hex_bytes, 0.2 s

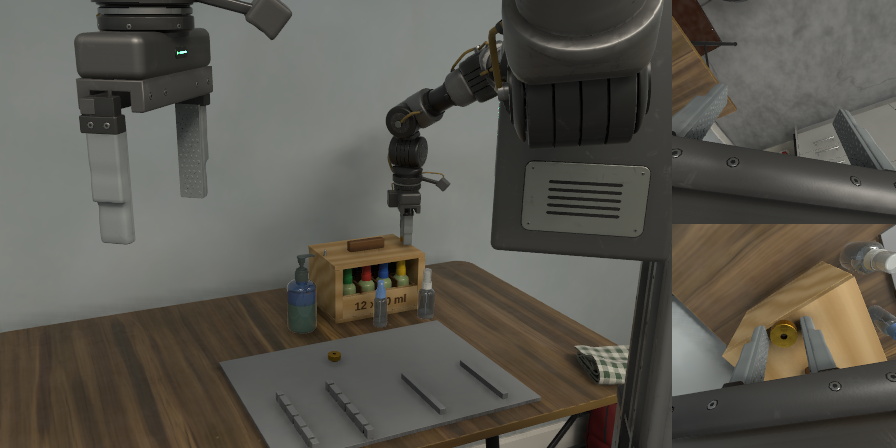R 168 538 1648, 0 100 0, 6 0 -100, 34. L -129 141 513, 0 100 0, -23 0 -97, 110. Base. Camera 1441, 0 29 96, 100 0 0

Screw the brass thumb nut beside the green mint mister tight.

800800800803801314B0A800800800800800800000800800800
